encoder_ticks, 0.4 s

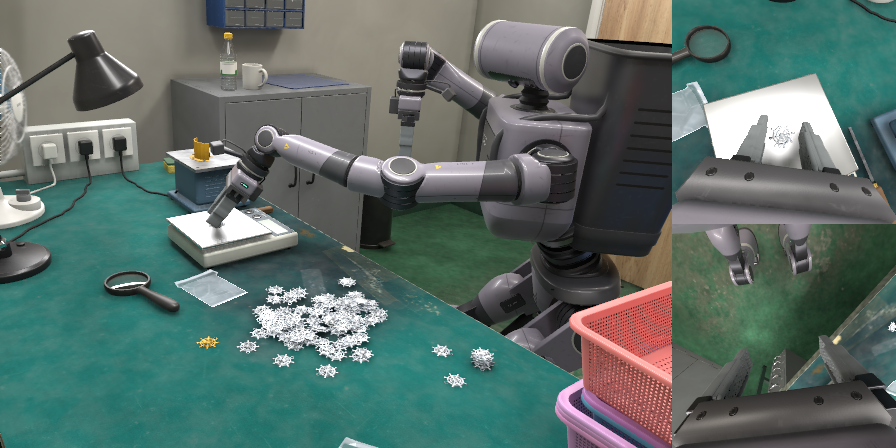R joints 119 3 -85 88 -61 97 -92, 339 37 960, 0 0 -100, 0 100 0, 94. L joints 84 15 -65 38 47 -70 -141, 734 259 827, 57 15 -81, 28 -96 1, 44. Torso joints 198. Camera 341 1413 1300, 10 -92 -37, -99 -13 5
3402,2082,1082,3044,1351,3152,998,94,3004,2216,1305,2484,2580,1250,442,44,198

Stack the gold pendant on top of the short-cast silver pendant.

3402,2081,1082,3043,1351,3153,998,94,3024,2258,1319,2526,2591,1210,429,62,198
